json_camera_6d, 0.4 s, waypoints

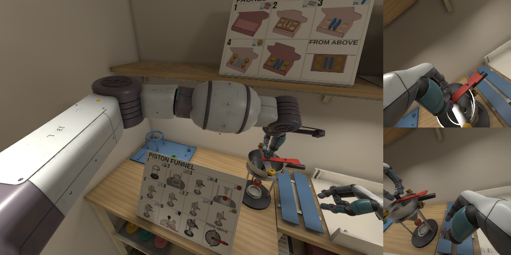R 492 271 554, -68 37 63, 46 -46 76, 10, tips 21 37 153, 23 80 154, 8 54 93. L 319 100 621, 0 85 53, -39 49 -78, 18, tips 22 -38 153, 31 -77 155, 6 -76 154. Base. Camera 696, 0 -85 -52
{"right": {"position": [0.492, 0.271, 0.554], "rotation": [-0.575, -0.805, -0.146, 0.456, -0.463, 0.761], "gripper": 0.010, "thumb": [0.021, 0.037, 0.153], "index": [0.023, 0.080, 0.154], "middle": [0.008, 0.054, 0.093]}, "left": {"position": [0.319, 0.100, 0.621], "rotation": [0.920, 0.211, -0.330, -0.392, 0.489, -0.779], "gripper": 0.018, "thumb": [0.022, -0.038, 0.153], "index": [0.031, -0.077, 0.155], "middle": [0.006, -0.076, 0.154]}, "base": [0.000, 0.000, 0.000]}

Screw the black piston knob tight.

{"right": {"position": [0.492, 0.272, 0.555], "rotation": [-0.577, -0.806, -0.137, 0.462, -0.460, 0.758], "gripper": 0.010, "thumb": [0.021, 0.036, 0.153], "index": [0.023, 0.080, 0.154], "middle": [0.008, 0.054, 0.093]}, "left": {"position": [0.317, 0.103, 0.622], "rotation": [0.599, 0.409, -0.688, -0.801, 0.326, -0.503], "gripper": 0.004, "thumb": [0.023, -0.057, 0.148], "index": [0.029, -0.065, 0.151], "middle": [0.006, -0.072, 0.153]}, "base": [0.000, 0.000, 0.000]}
